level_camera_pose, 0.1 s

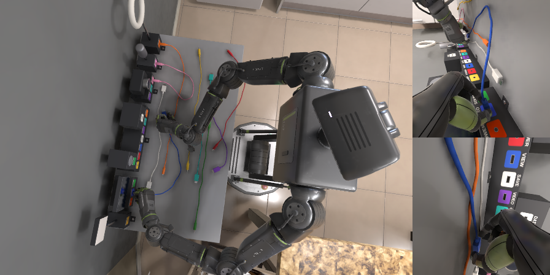R -191 1119 259, -20 58 79, -97 0 -25, 18, tips 15 25 124, 15 71 126, 6 44 74, -9 40 66, -21 39 59. L -294 1076 -96, -76 61 22, -29 -1 -96, 5, tips 19 -33 124, 15 -61 125, 6 -45 62, -10 -42 56, -22 -42 51. Base. Camera 1131, 0 99 14, 100 -1 0
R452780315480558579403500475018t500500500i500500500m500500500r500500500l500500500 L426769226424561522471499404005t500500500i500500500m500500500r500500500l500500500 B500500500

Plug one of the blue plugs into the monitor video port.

R452780315480559579403500475017i500498500r500500499 L424769226423560521473498404000t500476491i505525490m500500501l501501501
